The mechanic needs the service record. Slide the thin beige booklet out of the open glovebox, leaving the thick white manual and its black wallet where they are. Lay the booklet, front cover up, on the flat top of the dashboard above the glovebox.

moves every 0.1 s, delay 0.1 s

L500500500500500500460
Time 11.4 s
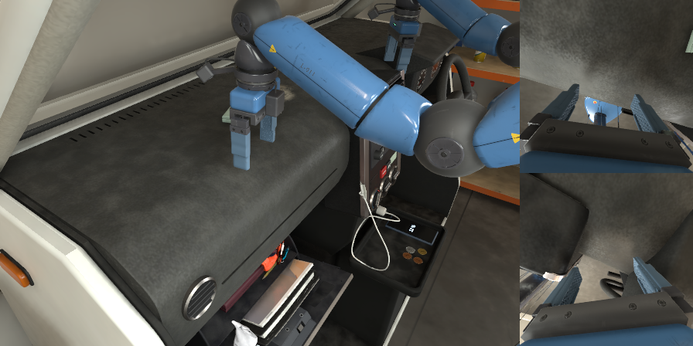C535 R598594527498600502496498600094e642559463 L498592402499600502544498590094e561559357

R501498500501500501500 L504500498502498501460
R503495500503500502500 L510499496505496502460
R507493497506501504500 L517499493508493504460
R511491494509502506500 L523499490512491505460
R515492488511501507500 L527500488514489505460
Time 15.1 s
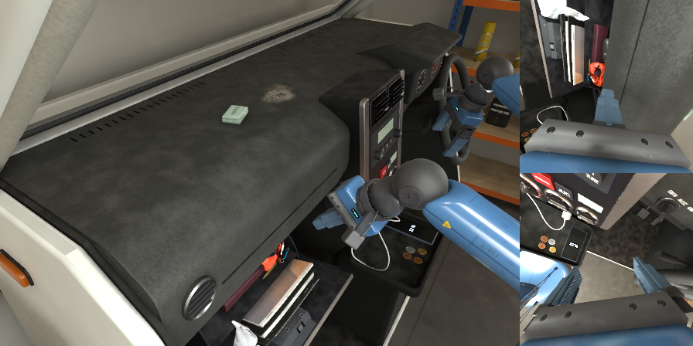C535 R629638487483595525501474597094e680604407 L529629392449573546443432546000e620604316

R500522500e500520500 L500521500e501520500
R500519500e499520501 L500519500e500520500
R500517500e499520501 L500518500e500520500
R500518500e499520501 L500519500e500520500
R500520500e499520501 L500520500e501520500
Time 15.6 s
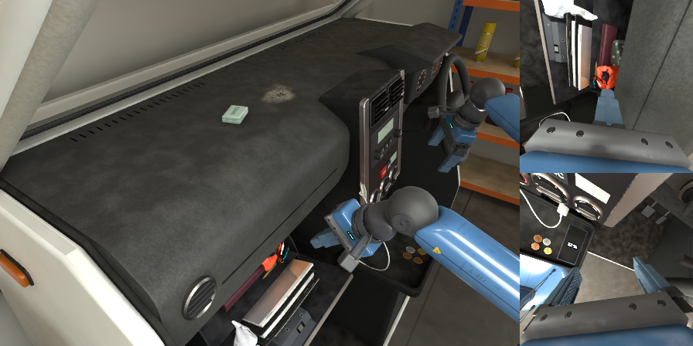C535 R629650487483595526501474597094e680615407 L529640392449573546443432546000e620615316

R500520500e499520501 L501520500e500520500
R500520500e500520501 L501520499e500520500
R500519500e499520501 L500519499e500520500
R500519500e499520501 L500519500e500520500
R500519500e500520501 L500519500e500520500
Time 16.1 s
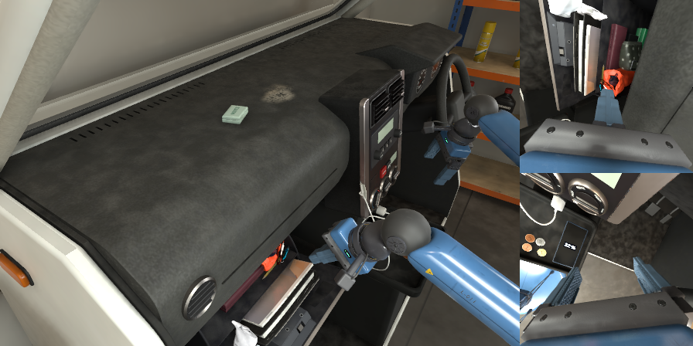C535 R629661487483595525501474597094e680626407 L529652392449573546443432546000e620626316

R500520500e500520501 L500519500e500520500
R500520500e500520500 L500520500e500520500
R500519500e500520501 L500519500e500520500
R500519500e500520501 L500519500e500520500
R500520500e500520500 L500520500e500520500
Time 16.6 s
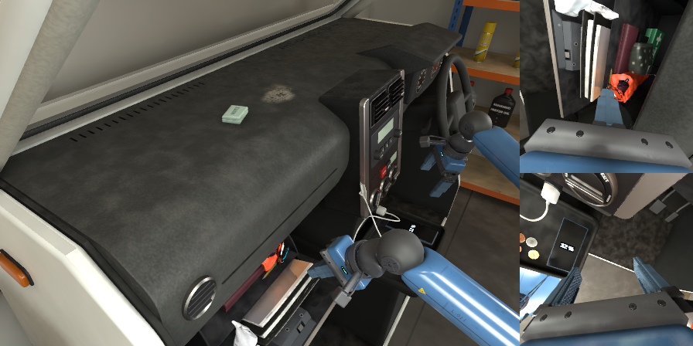C535 R629672487483595526501474597094e680637407 L529663392449573546443432546000e620637316

R501520499e500520500 L500520500e500520500
R501516499e499520501 L500517500e500520500
R500511500e498518502 L500511500e499518501
R500506500e499511502 L500505500e499511501
R500502500
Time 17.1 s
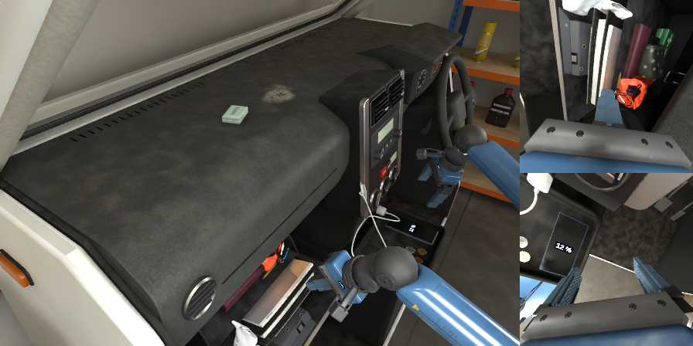C535 R629680487483595526501474597094e680646407 L529671392449573546443432546000e620646316

hold
hold
hold
L493506504
L485512510
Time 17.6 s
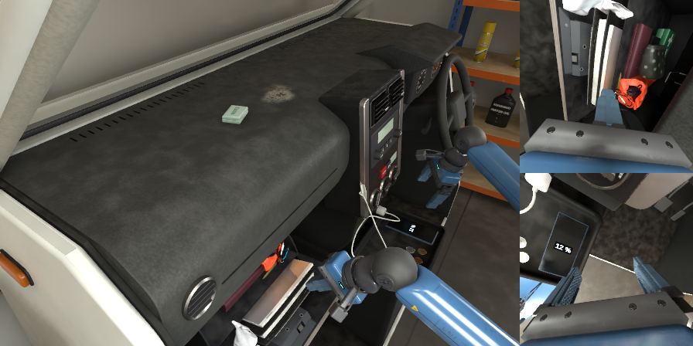C535 R629681487483595526501474597094e680647408 L529672392449573546443432546000e619647316

L478516515
L473519518
L470520520
L471521519
L477521515
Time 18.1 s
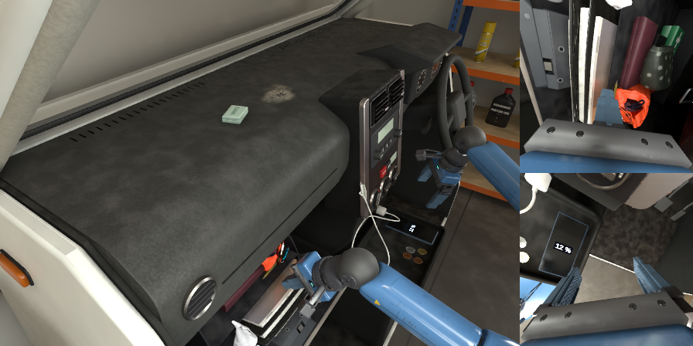C535 R629681487483595526501474597094e680647407 L515682401449573546443432546000e609646324

L484520510
L492518505
L499514500
L506508496
L511504492
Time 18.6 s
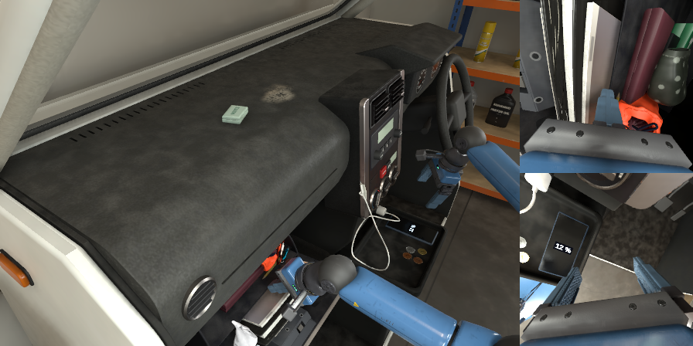C535 R629681487483595526501474597094e680647407 L509690405449572546444431545000e602644329

L516501488
L518500486
L518500487
L516499488499500499500
L512495491501500501500
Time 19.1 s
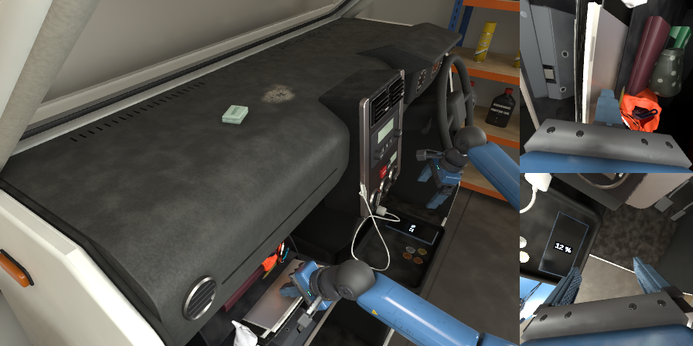C535 R629681487483595526501474597094e680647407 L517687400448571547444430545000e610646323

L509490494503500503500
L514485490507500508500
L521484485511499512534
L524490483512499514500
L522497485512500514500
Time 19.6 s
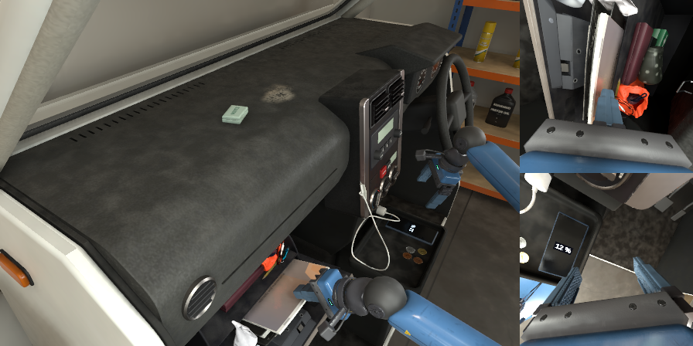C535 R629681487483595526501474597094e680647407 L526681393437554555457416533000e625647311

L515505490512500514500
L508510494512500514500
L502509498508500509500
L498504500503499504500
L498501502
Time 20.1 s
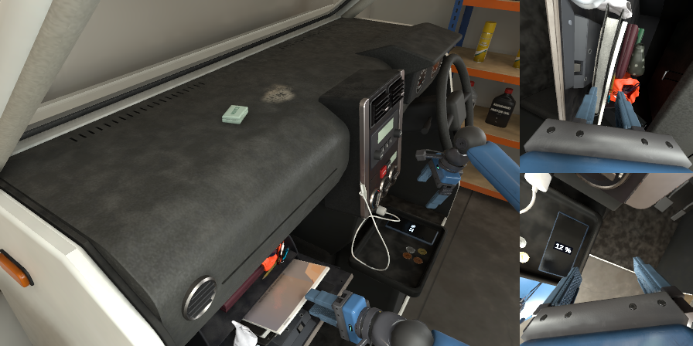C535 R629681487483595526501474597094e680647408 L530684390429532562473405519034e632646306

L499500501
hold
hold
L497501504
L493503507500500500486
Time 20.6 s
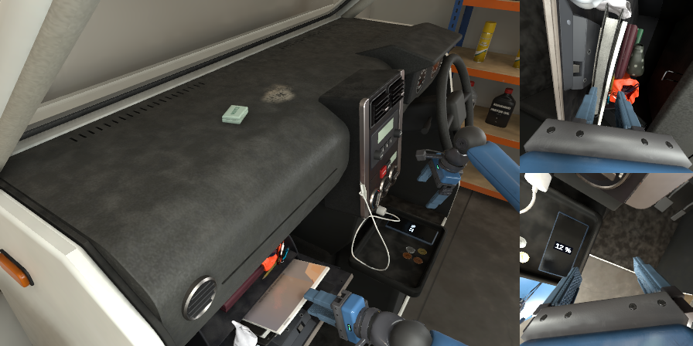C535 R629681487483595526501474597094e680647407 L529684391428532562474405518034e631646307

L491504508
L490504508
L493503506
L496502503
hold
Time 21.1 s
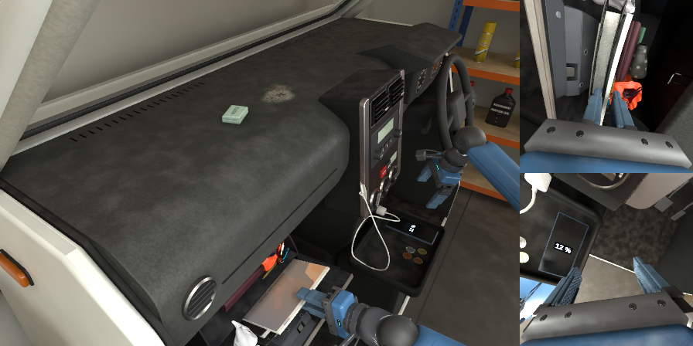C535 R629681487483595526501474597094e680647407 L524686395428532562474405518020e627646310

hold
L500500500500500500480
hold
hold
hold
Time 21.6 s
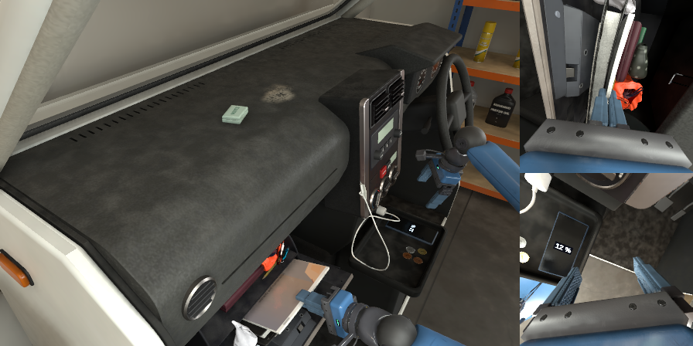C535 R629681487483595526501474597094e680647407 L524687395428532562474405518005e626646310

L502498499
L510495493
L519491487
L526486481
L530481478
L530474479500500500500
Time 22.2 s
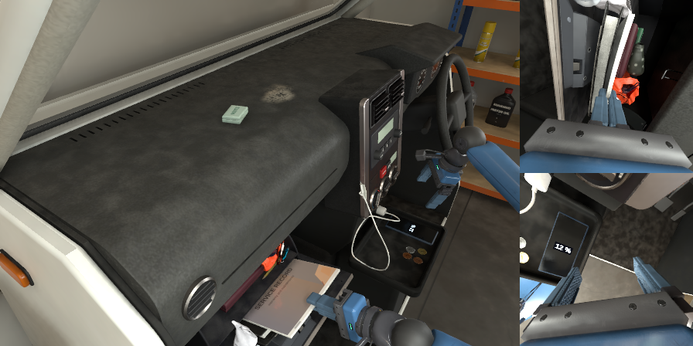C535 R629681487483595526501474597094e680647407 L533682388428533562473405519005e637644301

L528467480
L524464483500500500500
L519465486500501499500
L513473491
L508482494
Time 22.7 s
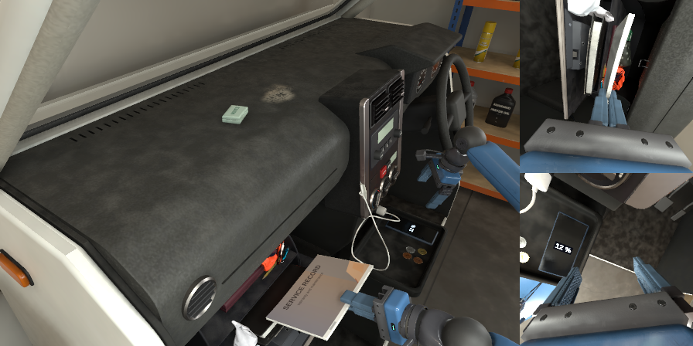C535 R629681487483595526501474597094e680647407 L547665379429535562472406520005e649639290

L504491497
hold
hold
L500487500501500502500
L501473499503500504500
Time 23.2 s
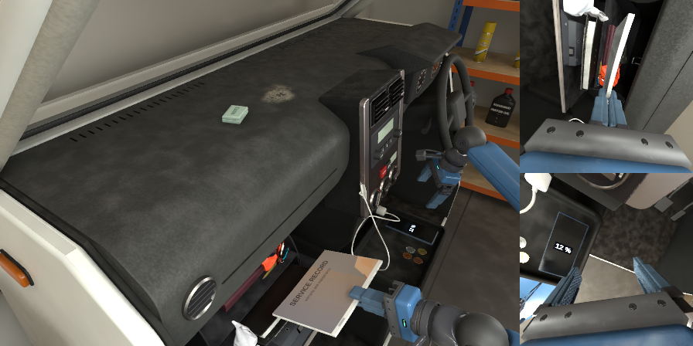C535 R629681487483595526501474597094e680647407 L548661378429534562472406520005e651638289

L502459498504500506500
L502449497505500508500
L502444497506500509500
L501444498507500509500
L501445499508500511500
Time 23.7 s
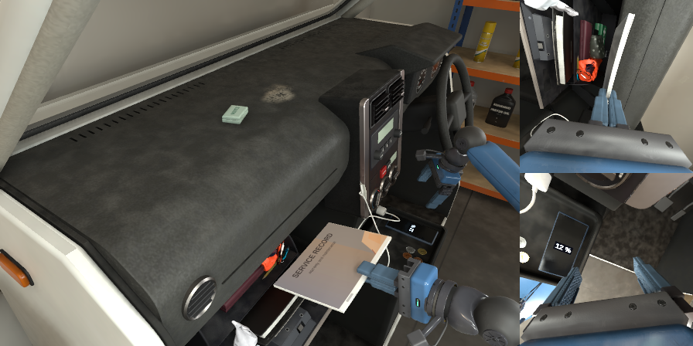C535 R629681487483595526501474597094e680647407 L549636376426519564484402512005e653636288

L499446500510500513500
L492448505510500513500
L484450512509500512500
L476455517506500508500
L470460519503499504500
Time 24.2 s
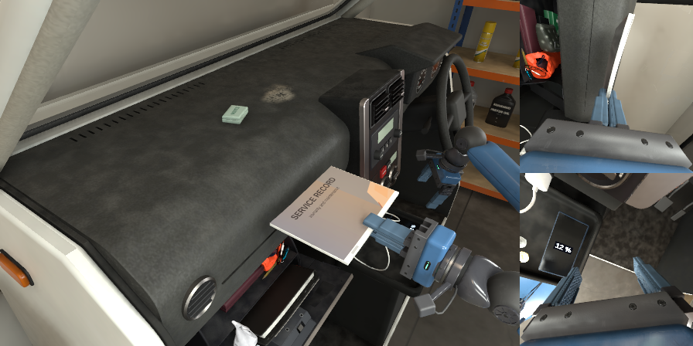C535 R629681487483595526501474597094e680647407 L544607380425493565506400496005e644642296

L466463518499499499500
L464467516496500495500
L461469514495500493500
L459471513494500491500
L457474512494500491500
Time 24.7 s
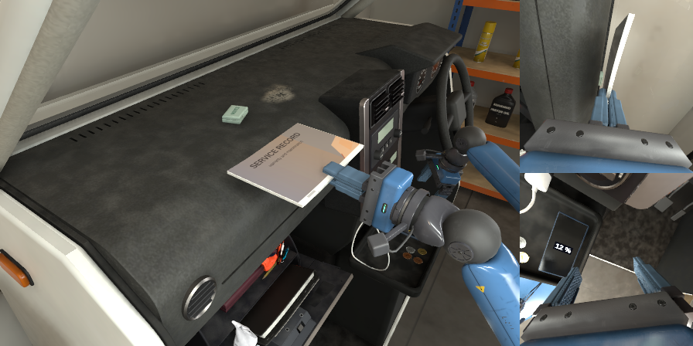C535 R629681487483595526501474597094e680647407 L524589389424502565499400501005e609646322

L456477511494500491500
L454481511494500491500
L452484510494500492500
L451486510494499493500
L451487510495499493500
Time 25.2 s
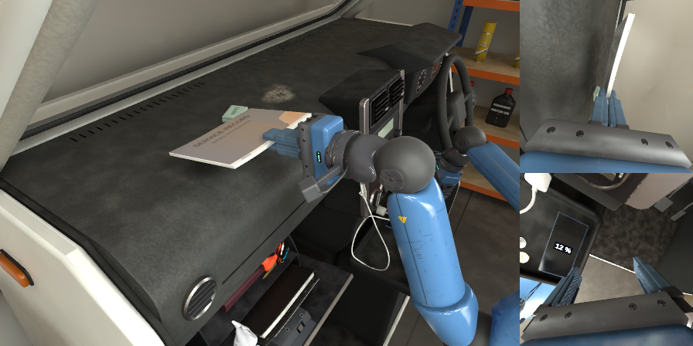C535 R629681487483595526501474597094e680647407 L499579395427523564481403514005e576631339

L452491513495500493500
L452494516495500493500
L452499519496500494500
L454503521496500495500
L459506521497499496500
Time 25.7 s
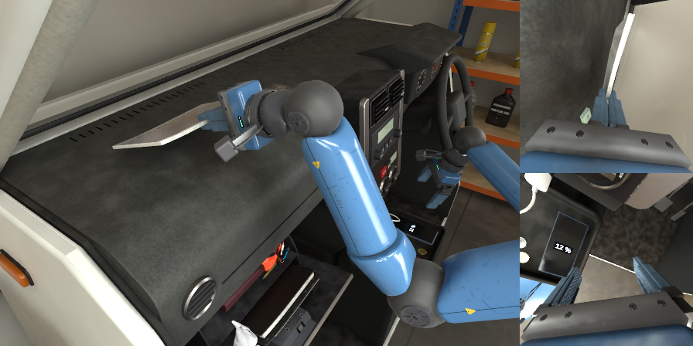C535 R629681487483595526501474597094e680647407 L471576403431540561468408523005e556612346

L466508519498499497500
L479511513498500498500
L491512506
L498508502
hold
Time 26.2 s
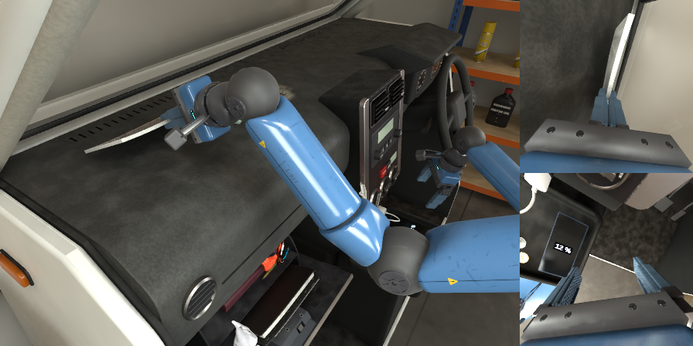C535 R629681487483595526501474597094e680647407 L458581410433546559463411527005e552606349

hold
hold
L500500501500500500540
L500500500500500500540
L501499500501500500540
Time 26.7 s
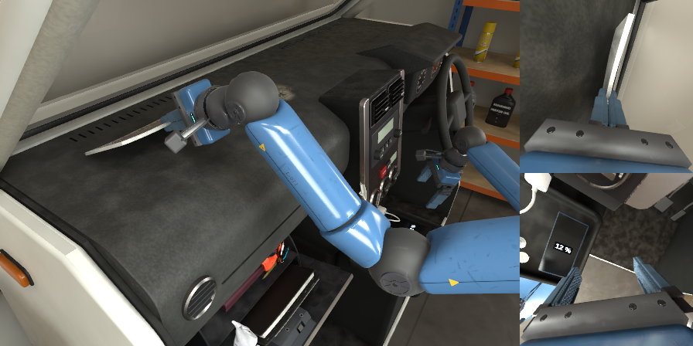C535 R629681487483595526501474597094e680647407 L458581411433546559463411527005e552606349

L501499499501500500540
L500499499500500500540
L500500500500500500540
L500500500500500500540
L501500500500500500539
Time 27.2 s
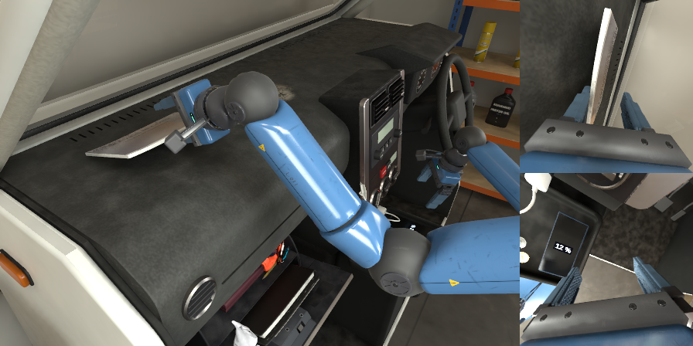C535 R629681487483595526501474597094e680647407 L458581411433545559463411526069e552606349

hold
hold
hold
L503500498
L507501495
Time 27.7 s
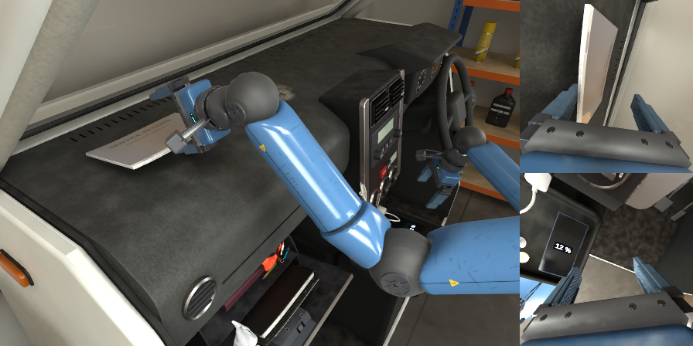C535 R629681487483595526501474597094e680647407 L459582410433545559463411526094e553606348

L510501493
L512499491
L517497488
L521494485
L527489481
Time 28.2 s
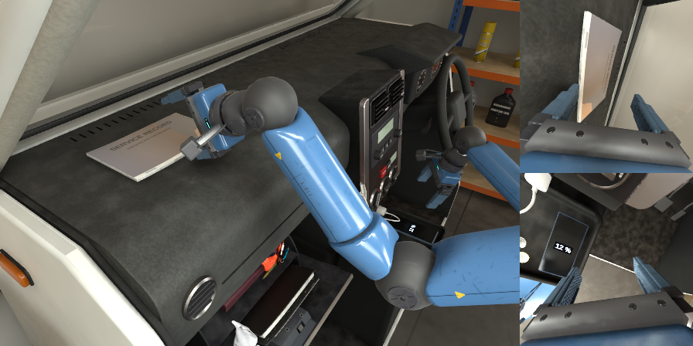C535 R629681487483595526501474597094e680647407 L467581404433545559463411526094e556612346

L532484477
L533481476
L532479477
L526483482
L518489488
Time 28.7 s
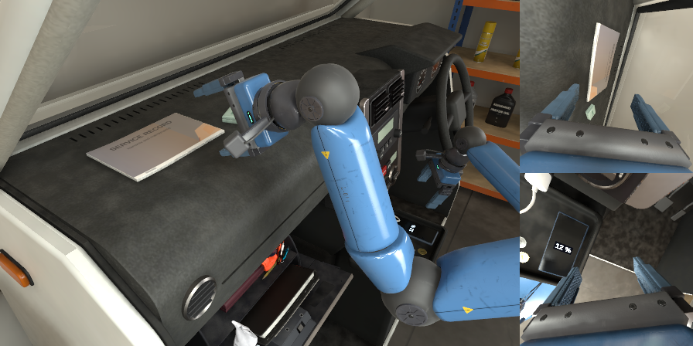C535 R629681487483595526501474597094e680647407 L484571393433545559463411526094e558615343

L508494494
L502498498
hold
hold
hold
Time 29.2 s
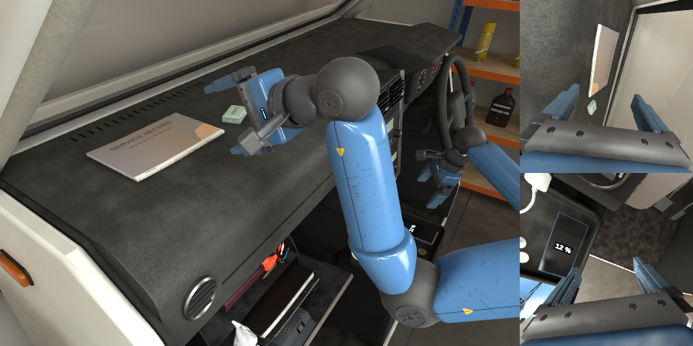C535 R629681487483595526501474597094e680647407 L486570391433545559463411526094e557615343

hold
hold
hold
hold
hold
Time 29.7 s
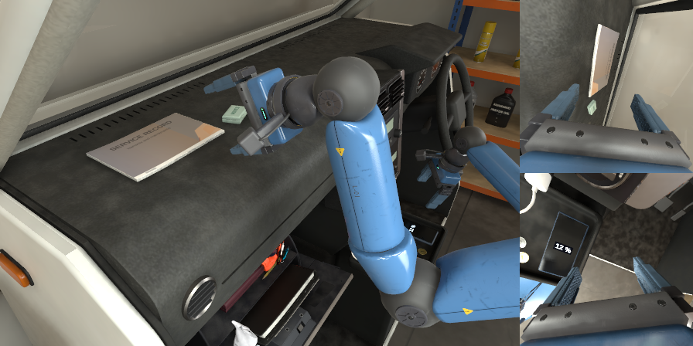C535 R629681487483595526501474597094e680647407 L486570391433545559463411526094e557615342

done
